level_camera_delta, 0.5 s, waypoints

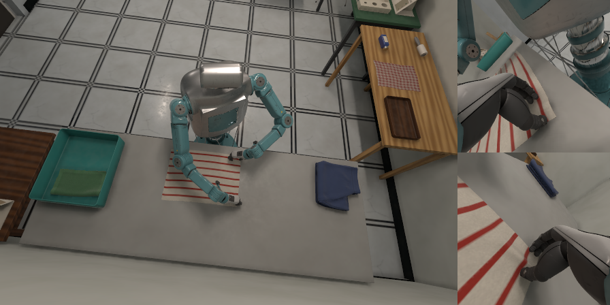R 106 1379 234, 0 100 -7, 100 -1 -10, 39, tips 15 20 125, 21 73 126, 4 74 125. L 134 1380 530, 0 100 0, 100 0 -10, 39, tips 15 -19 124, 21 -74 125, 4 -74 125. Base. Camera 2195, 6 92 38, 100 -6 0

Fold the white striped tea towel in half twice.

R496505501500500501480t501516497i500490498m500496499 L498504500500500500470t502480496i500513497m500507498
